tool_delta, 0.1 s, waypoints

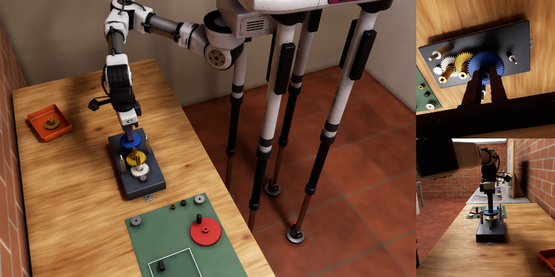R -240 869 840, -1 100 0, -39 0 92, 15. Base. Camera 1850, 1 73 69, 100 -1 0

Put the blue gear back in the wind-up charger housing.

R500500512500500500485 B500500500
